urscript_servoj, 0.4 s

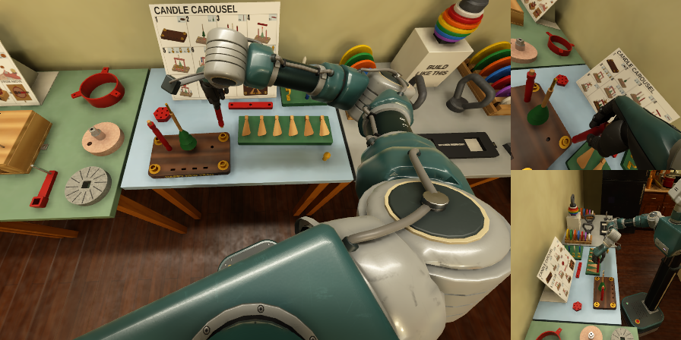R joints 59 43 -60 121 40 -90 60, 520 -83 1023, 2 0 -100, 100 8 2, 11, tips 15 33 124, 21 57 125, 4 60 125, -13 54 122, -27 55 109. Torso joints 749. Base. Camera 109 -28 1448, 38 -16 -91, -40 -92 0
servoj([1.0353, 0.7529, -1.0482, 2.1203, 0.7034, -1.5689, 1.0469])
rq_move(227)
set_thumb([0.015, 0.033, 0.124])
set_index([0.021, 0.057, 0.125])
set_middle([0.004, 0.060, 0.125])
set_ring([-0.013, 0.054, 0.122])
set_little([-0.027, 0.055, 0.109])
set_torso([0.749])
set_base([0.000, 0.000, 0.0000])

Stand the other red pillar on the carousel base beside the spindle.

servoj([0.9538, 0.6584, -1.1347, 2.1149, 0.5791, -1.5094, 1.0585])
rq_move(255)
set_thumb([0.015, 0.038, 0.123])
set_index([0.020, 0.055, 0.124])
set_middle([0.004, 0.058, 0.124])
set_ring([-0.013, 0.053, 0.122])
set_base([0.000, 0.000, -0.0001])
